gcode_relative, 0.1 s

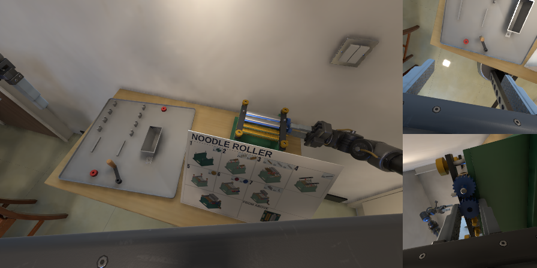R 499 -388 115, 34 94 0, 0 0 -100, 29. L 421 400 396, 0 0 -100, -17 -98 0, 110. Base. Head -3 56. Camera 121 -4 672, 56 -3 -83, -5 -100 0

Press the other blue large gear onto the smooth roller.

T1 G91 G1 X1.1 Y1.9 Z-0.1 A0.0 B0.0 C0.0 S0.0
